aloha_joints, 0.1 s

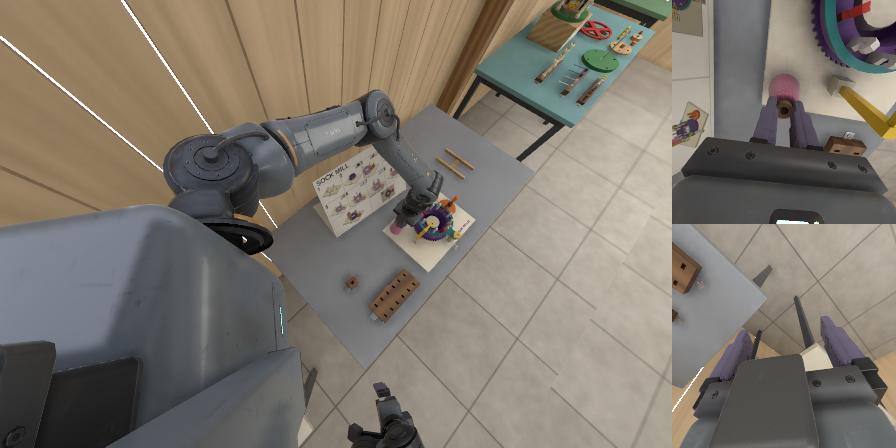R joints -29 7 -12 132 1 -103 13, 254 -197 220, 0 0 -100, 0 -100 0, 94. L joints 72 37 -123 66 -45 3 -22, 493 355 98, -1 0 -100, 55 -83 -1, 21. Torso joints 666. Base. Head 80 68. Camera 170 56 953, 6 37 -93, 98 -17 0
[1.261, 0.648, -2.143, 1.155, -0.790, 0.051, -0.383, 0.22, -0.501, 0.123, -0.209, 2.313, 0.023, -1.798, 0.219, 1.00, 0.666, 0.000, 0.000, 0.000, 1.397, 1.188]

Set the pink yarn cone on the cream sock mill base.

[1.262, 0.648, -2.143, 1.156, -0.790, 0.051, -0.383, 0.34, -0.501, 0.123, -0.209, 2.313, 0.023, -1.798, 0.219, 1.00, 0.666, 0.000, 0.000, 0.000, 1.396, 1.188]
